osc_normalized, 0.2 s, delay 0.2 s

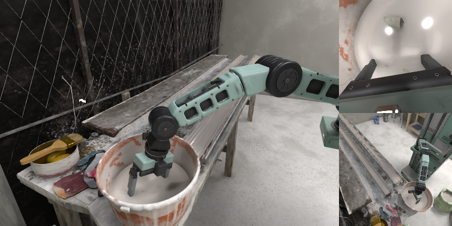R 794 355 73, 19 16 -97, -38 -89 -23, 108. Camera 484 782 562, 42 -80 -42, -89 -46 -3

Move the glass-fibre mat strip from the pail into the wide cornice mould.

[-0.003, -0.005, -0.012, 0.000, 0.000, 0.000, -0.96]
